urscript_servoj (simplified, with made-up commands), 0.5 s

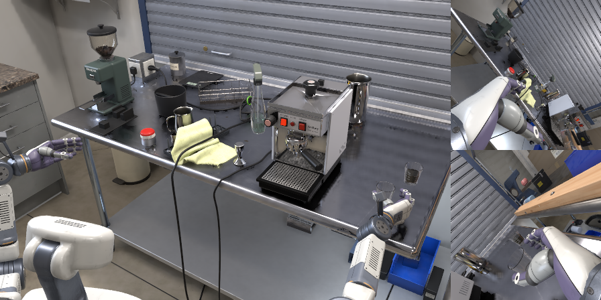R joints 81 75 -77 60 -151 16 -38, 687 -728 64, 98 15 -15, 15 -99 0, 70, tips 15 5 125, 21 90 125, 4 91 125, -12 92 122, -27 92 108. L joints 57 32 8 100 72 -80 80, 600 262 231, 25 -97 -3, -96 -25 12, 96, tips 15 12 123, 21 -106 124, 4 -106 125, -13 -107 122, -28 -104 102. Torso joints 463. Base. Camera -450 -427 902, 84 16 -52, 16 -99 -4
right: servoj([1.4073, 1.3086, -1.3506, 1.0440, -2.6285, 0.2780, -0.6617])
right: rq_move(68)
right: set_thumb([0.015, 0.005, 0.125])
right: set_index([0.021, 0.090, 0.125])
right: set_middle([0.004, 0.091, 0.125])
right: set_ring([-0.012, 0.092, 0.122])
right: set_little([-0.027, 0.092, 0.108])
left: servoj([0.9870, 0.5563, 0.1357, 1.7510, 1.2562, -1.3982, 1.4039])
left: rq_move(0)
left: set_thumb([0.015, 0.012, 0.123])
left: set_index([0.021, -0.106, 0.124])
left: set_middle([0.004, -0.106, 0.125])
left: set_ring([-0.013, -0.107, 0.122])
left: set_little([-0.028, -0.104, 0.102])
set_torso([0.463])
set_base([0.000, 0.000, 0.0000])

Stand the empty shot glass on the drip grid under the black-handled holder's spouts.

right: servoj([1.4139, 1.1895, -1.3493, 0.8957, -2.6248, 0.2495, -0.6906])
right: rq_move(60)
right: set_thumb([0.015, 0.002, 0.125])
right: set_index([0.021, 0.091, 0.126])
